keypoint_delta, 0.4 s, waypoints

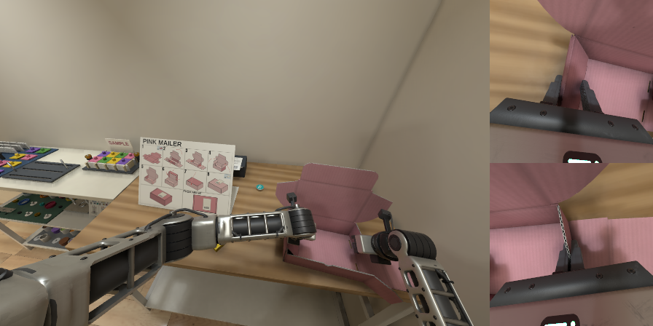R 384 546 294, 5 88 47, 99 0 -11, 2. L 162 523 333, 14 88 45, 97 -2 -25, 35. Base. Camera 574, 0 57 82, 100 0 0

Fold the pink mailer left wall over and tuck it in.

R500505502503503493494503494 L494534504466505504518502490 B500500500
